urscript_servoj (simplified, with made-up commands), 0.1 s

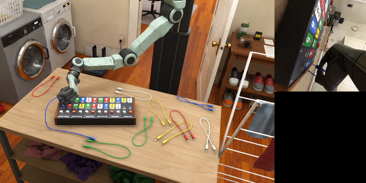R joints 45 44 55 63 -62 -141, 776 -453 98, 80 -44 -42, 49 87 2, 0, tips 23 43 128, 25 66 131, 8 54 75, -14 52 67. Torso joints 600. Base. Camera 1662 220 993, -77 -20 -60, -30 95 6
servoj([0.7891, 0.7674, 0.9685, 1.0963, -1.0744, -2.4662])
rq_move(255)
set_thumb([0.023, 0.043, 0.128])
set_index([0.025, 0.066, 0.131])
set_middle([0.008, 0.054, 0.075])
set_ring([-0.014, 0.052, 0.067])
set_torso([0.600])
set_base([0.000, 0.000, 0.0000])

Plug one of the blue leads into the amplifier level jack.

servoj([0.7987, 0.7000, 0.9767, 1.2754, -0.9937, -2.7018])
set_thumb([0.025, 0.066, 0.115])
set_index([0.031, 0.042, 0.112])
